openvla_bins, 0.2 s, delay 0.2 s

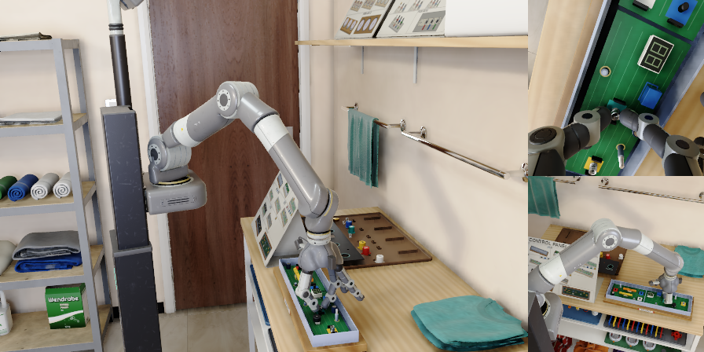R 149 335 1362, 5 96 26, 88 -16 45, 8, tips 0 -17 176, 30 102 172, 0 14 178, -30 108 171. Base. Camera 738, -4 -97 -26

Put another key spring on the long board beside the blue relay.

128 128 128 128 128 128 25 128 127 128 128 128 128 128 129 128 128 127 129 128 128 128
